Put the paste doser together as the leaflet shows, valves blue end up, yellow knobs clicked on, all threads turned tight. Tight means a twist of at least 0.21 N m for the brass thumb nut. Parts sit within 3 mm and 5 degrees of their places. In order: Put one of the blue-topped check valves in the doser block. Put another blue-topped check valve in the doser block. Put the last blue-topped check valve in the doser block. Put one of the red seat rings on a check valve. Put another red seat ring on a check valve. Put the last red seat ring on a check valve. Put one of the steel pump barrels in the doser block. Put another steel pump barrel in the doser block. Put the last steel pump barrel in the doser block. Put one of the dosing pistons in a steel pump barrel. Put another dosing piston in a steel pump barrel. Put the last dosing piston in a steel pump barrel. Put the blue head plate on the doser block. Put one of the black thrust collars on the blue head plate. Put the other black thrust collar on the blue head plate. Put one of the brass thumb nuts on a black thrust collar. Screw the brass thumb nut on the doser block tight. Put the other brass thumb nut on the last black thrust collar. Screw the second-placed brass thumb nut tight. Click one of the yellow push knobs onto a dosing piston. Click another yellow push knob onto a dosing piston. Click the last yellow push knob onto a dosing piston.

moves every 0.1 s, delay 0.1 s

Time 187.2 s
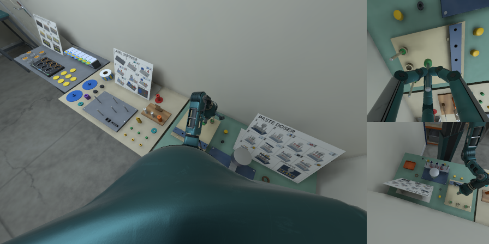C561 R536673349501600501404501473004t500490652i509505652m490506652e505640285

R510484452499502500500
R513485452499502500500
R516486452499503500500
R518486453499503500500
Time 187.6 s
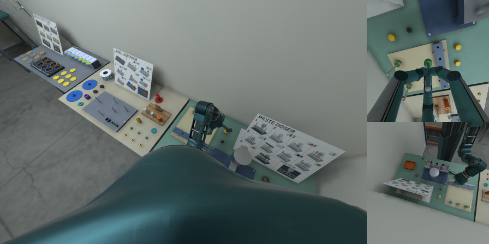C561 R540666328500600501403500476004t500490652i509505652m490506652e505646273

R519486454499503500500
R521486455499504500500
R522487455499504500500
R523488455499504499500
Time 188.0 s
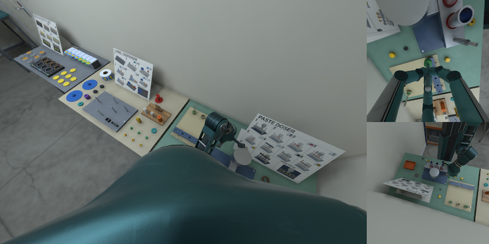C561 R548660307500600501402500482004t500490652i509505652m490506652e506648263

R524488456499504499500
R525488457499505500500
R526489457499506500500
R527490457499507500500
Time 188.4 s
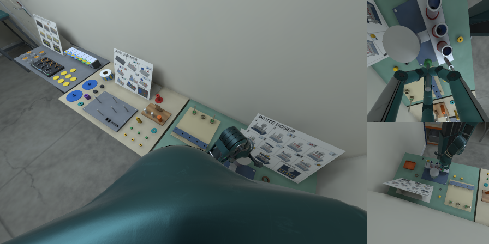C561 R559655288500600501401500489004t500490652i509505652m490506652e509648258

R527492457499507500500
R527493457499508499500
R526496460499510499500
R523501466499512500500
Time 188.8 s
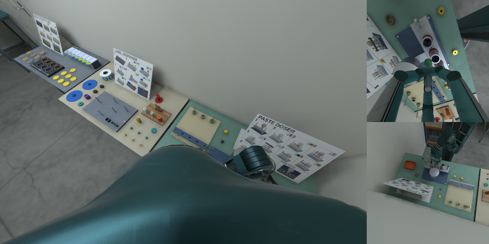C561 R569652271500600500400500498004t500490652i509505652m490506652e516648255

R517505475499512500500
R509507487500509499500
R503506496500506499500
R500503499
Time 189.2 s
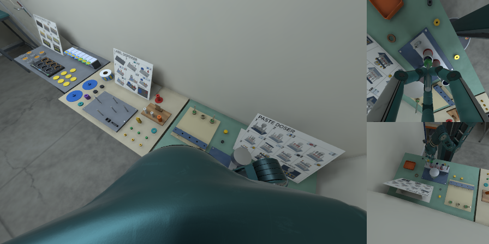C561 R576654259500600500401500515004t500490652i509505652m490506652e518647252

hold
hold
hold
hold
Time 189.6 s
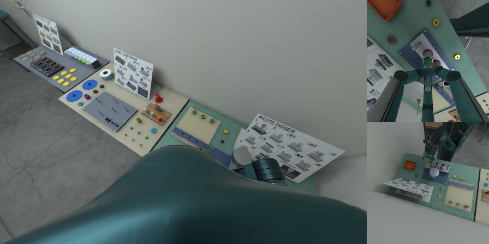C561 R577654259500600500401500517004t500490652i509505652m490506652e518647252

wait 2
R500501500
R500504500
R500507500
R500508500
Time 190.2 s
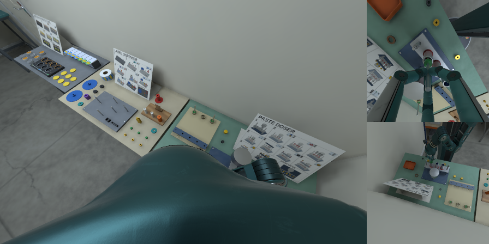C561 R577655259500600500401500517004t500490652i509505652m490506652e517648252

R499513500i483491489m518488488
R500517500i483491489m518488488
R500519500i483491489m518488488
R500520500i483491489m518488488
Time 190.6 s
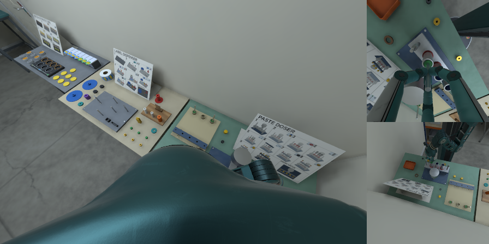C561 R577661259500600500401500517004t500490652i509505652m490506652e513649250

R500517500i483491489m518488488
R500512500i483491489m518488488
R499506500i483491489m518488488
Ri483491489m518488488
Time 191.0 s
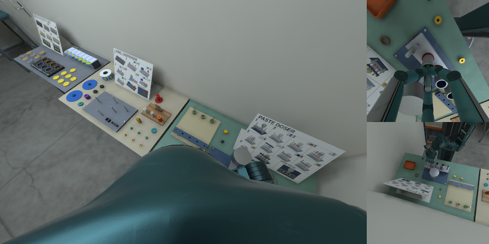C561 R577668259500600500401500517004t500490652i509505652m490506652e507649249

R500500500i483491489m518488488
Ri483491489m518488488
Ri483491489m518488488
Ri483491489m518488488
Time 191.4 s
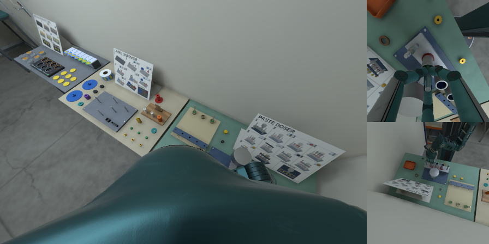C561 R577669259500600500401500517004t500490652i509505652m490506652e507649249

Ri483491489m518488488
Ri483491489m518488488
Rt500510495i487493492m514491491
R500500500499501500500t500503499i495498498m505497498
R500500500499502500500t500499500i501500500m499500500
R500500500500503500500t500499500
R500500500500503500500t500498499i501501499m499501499
R500494500t500498499i502501499m498501499
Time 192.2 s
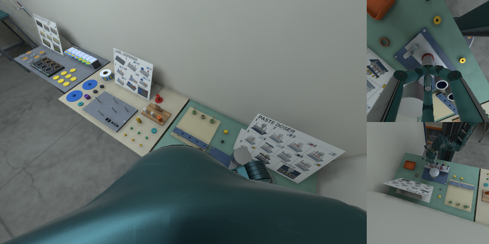C561 R577669259500600499402501520008t500489652i510506653m489507653e507649249

R500485500t500494500i505503500m495503500
R500474500
R500466501500499501500m497502500
R499466504500493501500
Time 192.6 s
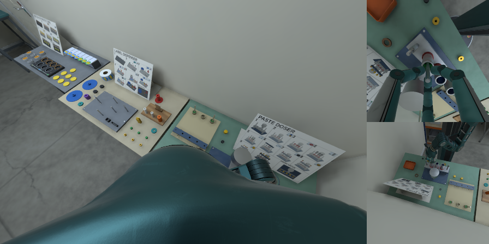C561 R577662259501600499402501521017t500483652i514508652m485509653e512649250

R496472509500487500500
R489486522500484500500
R482499536500484501500
R478508545500487501500
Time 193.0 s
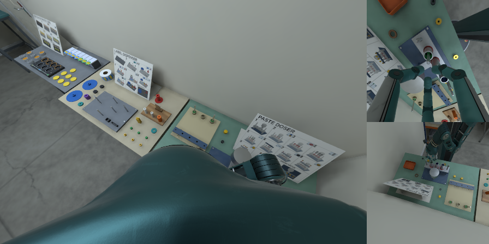C561 R574651264501600499400501505020t500482652i516509652m484509652e519647254

R478514548501489500500
R479516548501491500500
R480516548501493501500
R480516548501494501500
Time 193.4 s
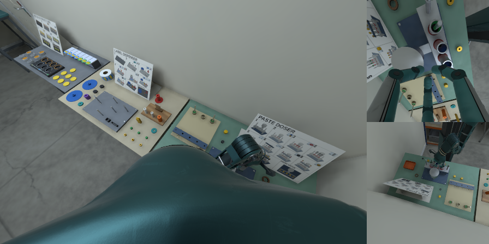C561 R565656284501600499401501487020t500482652i516509652m484509652e512648257

R480515549501494500500
R480514550501494500500
R479514549501494500500
R480513549501494500500
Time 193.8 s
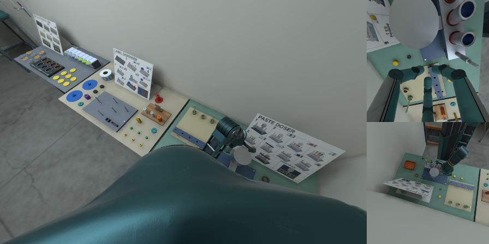C561 R557662304500600499402500479020t500482652i516509652m484509652e509648263

R480512550501494500500
R480511550500494500500
R480510550501494500500
R480508550501494500500
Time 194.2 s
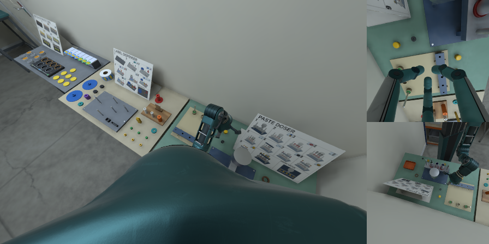C561 R547668329501600499405500468020t500482652i516509652m484509652e508645272

R480508550501494501500
R480507550501493501500
R480506550501492500500
R479505551501492500500
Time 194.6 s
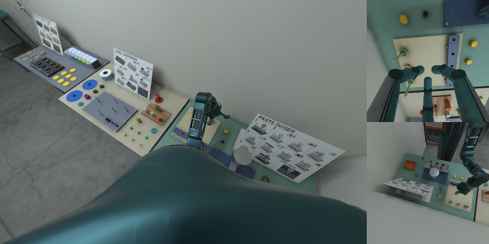C561 R539672351500600499409500459020t500482652i516509652m484509652e507640286

R479504551501491500500
R479504551501489500500
R480506549501488500500
R482509543501487500500
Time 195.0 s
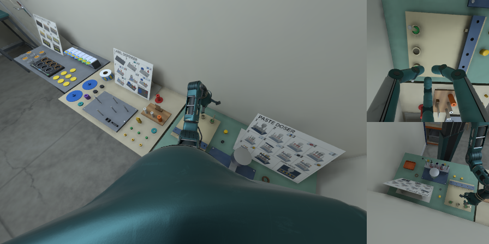C561 R529674374501600499416500446020t500482652i516509652m484509652e505630301

R486512535501487501500
R491514522502489501500
R497514510502492500500
R500509502
